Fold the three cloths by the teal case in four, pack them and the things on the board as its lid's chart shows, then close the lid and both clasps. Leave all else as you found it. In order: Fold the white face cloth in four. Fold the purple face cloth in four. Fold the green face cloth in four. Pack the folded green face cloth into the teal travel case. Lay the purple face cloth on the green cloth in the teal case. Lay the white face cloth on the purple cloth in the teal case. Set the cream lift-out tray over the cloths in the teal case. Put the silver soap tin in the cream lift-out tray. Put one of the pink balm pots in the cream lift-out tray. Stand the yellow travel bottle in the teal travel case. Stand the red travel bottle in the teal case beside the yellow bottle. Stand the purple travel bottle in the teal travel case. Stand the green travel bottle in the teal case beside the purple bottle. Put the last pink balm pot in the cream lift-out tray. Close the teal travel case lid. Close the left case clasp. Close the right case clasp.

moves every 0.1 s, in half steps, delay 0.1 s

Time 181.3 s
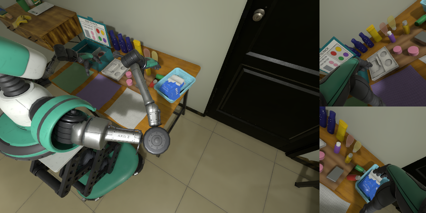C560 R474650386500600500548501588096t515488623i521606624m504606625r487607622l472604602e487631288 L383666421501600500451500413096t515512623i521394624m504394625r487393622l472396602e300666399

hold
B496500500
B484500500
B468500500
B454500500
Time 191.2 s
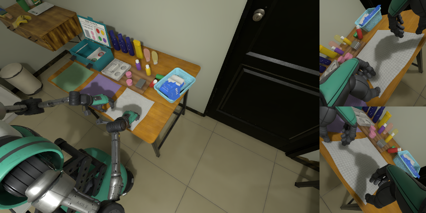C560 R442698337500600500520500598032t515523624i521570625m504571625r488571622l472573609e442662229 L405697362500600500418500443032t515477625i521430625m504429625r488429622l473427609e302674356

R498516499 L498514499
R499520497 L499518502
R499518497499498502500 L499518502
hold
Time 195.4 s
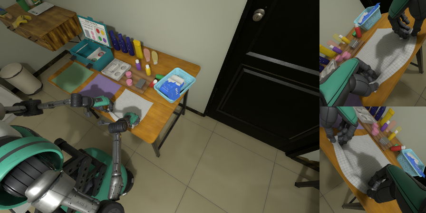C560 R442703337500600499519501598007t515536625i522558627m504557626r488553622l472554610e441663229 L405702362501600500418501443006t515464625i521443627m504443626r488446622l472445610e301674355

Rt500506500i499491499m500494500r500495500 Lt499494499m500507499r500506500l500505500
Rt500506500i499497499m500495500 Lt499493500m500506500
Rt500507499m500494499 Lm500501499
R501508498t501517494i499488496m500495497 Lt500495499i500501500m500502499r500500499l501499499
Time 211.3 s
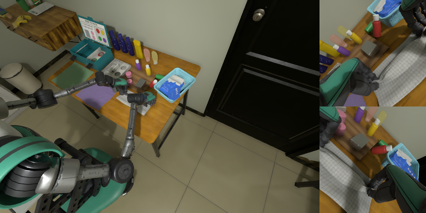C560 R465702370497600494543507590000t515536625i521551626m504552625r487550622l472554609e445668269 L427701397495600495429493430000t515464625i521449626m504450626r487451622l472445609e329662361

Rt500509497i499495498m500498499 Lt501482493i499509496m501505497l500504500
Rt502523491i498487495m501494497 Lt503468486i498516493m501509495
Rt504535483i498481491m501491494 Lt505459479i497522489m501511493
Rt505539480i498479489m501489494
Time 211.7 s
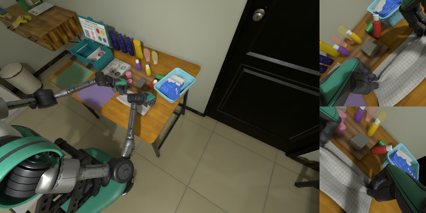C560 R465702370497600494543507590000t514536625i520549625m504549626r487547621l472549609e445668269 L427701397495600495429493430000t515464626i521451625m504452626r487453621l472451609e329661361

hold
hold
R497492497 L499492497
R495482491 L494482493
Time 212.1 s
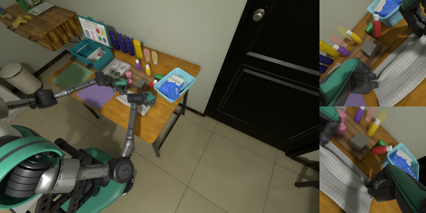C560 R465702370497600494542507590000t514539624i522549625m503549625r487547621l472548609e445668269 L426701396494600495429493430000t515462625i521449626m505452626r487453621l472451609e329662361

R491470485i497479490 L490470487e487498510
R487466479 L487466479
R484466476501498498500 L484466476501502498500
R483468473503496499500 L481470472502504496500
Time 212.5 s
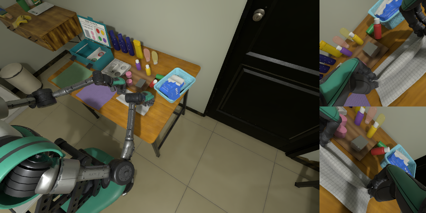C560 R463697368497600494543507590000t513539625i521549625m503549625r487547621l472548609e446667267 L425696394495600496429493430000t515462625i521449626m505452626r487453621l472451609e327661362

R481470468503494499500 L480472470502504494500
R477472466503494499500 L479472467504504495500
R476478464504494500500 L476476464503504497500
R474482463504494500500 L476482464503504497500
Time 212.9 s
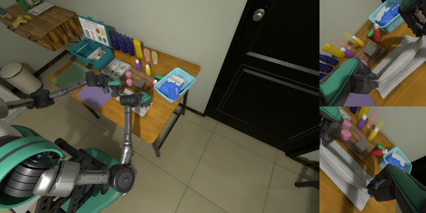C560 R459691362498600496539504592000t513539625i521549625m503549625r487547621l472548609e447666260 L421690388498600498427497432000t515462625i521449626m505452626r487453621l472451609e322664362

R476488464503496499500 L476492464
R476496464501498498500 L476496464501502498500
R476504464 L476502464
R474508463 L477506462500502500500
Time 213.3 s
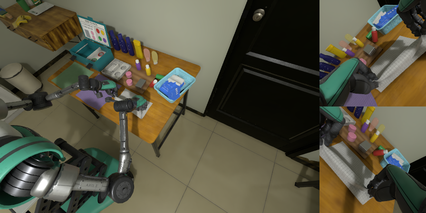C560 R454689354499600498537502593000t513539625i521548625m503549625r487547621l472548609e447666252 L416688381500600500426500433000t515462625i521449626m505452625r487453621l472451609e316667361

R475510461 L475510461
R475512461 L474512463
R476514464 L478514465e477510492
R477516466 L478518465
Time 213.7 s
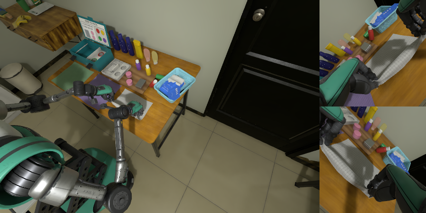C560 R449691346500600498537502593000t513539625i521548625m503549625r487547621l472548609e446665243 L411689373500600500425500434000t515462625i521449626m505452625r487453621l472451609e311671359

R477520466 L479520467
R479522467 L478522469
R482520475 L482518475
R488516482 L488514482
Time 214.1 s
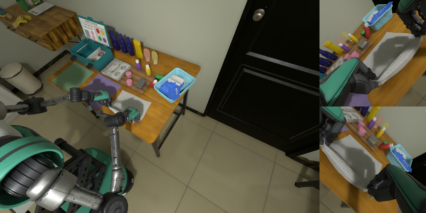C560 R445694339499600498537502593000t513539625i521548625m503549625r487547621l472548609e443664234 L406694366500600500425500434000t515462625i521449626m505452625r487453621l472451609e306673356

L495508491
hold
R500500500
hold
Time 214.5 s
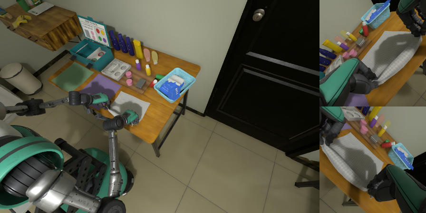C560 R443697337499600498537502593000t513539625i521548625m503549625r487547621l472548609e442664232 L405696364500600500425500434000t515462625i521449626m505452625r487453621l472451609e305674355

L500500500
R499502502 L500502500
R501506503 L501506503
R504512506 L504510506
R506514507 L505512509
R505516509 L506514507
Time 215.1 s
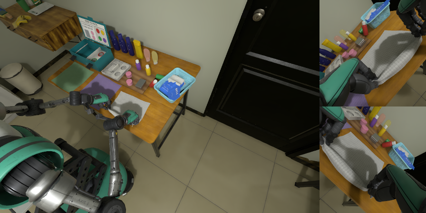C560 R443698337499600498537502593000t513539625i521548625m503549625r487547621l472548609e442665232 L405697364500600500425500434000t515462625i521449626m505452625r487453621l472451609e305674355

R505516509 L504514506
R505516509500498500500 L504514506
R506514507 L505512509
R504512506 L503510508
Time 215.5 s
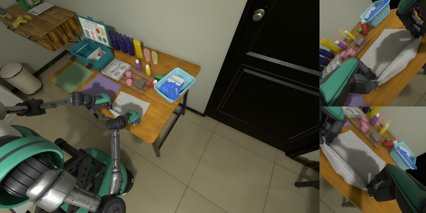C560 R445702339499600498536502593000t513539625i521548625m503549625r487547621l472548609e441666233 L406700366500600500425500434000t515462625i521449626m505452625r487453621l472451609e305674355

R503508503 L502508505
R501506503
hold
hold
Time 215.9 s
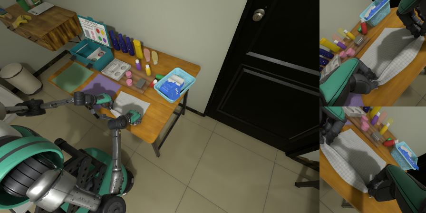C560 R445703340499600498536502593000t513539624i521548625m503549625r487547621l472548609e441666234 L407701367500600500425500434000t515462625i521449626m505452625r487453621l472451609e305674355

hold
R500500500
hold
hold
hold
R500500500
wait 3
Rt506535482i497481490m502491495l500501500 Lt504462481i497522490m500510495r500499501
Rt504522490i499492496m501500498r499508502l499506501 Lt503476489i499509496m499500498r499492502l498493501
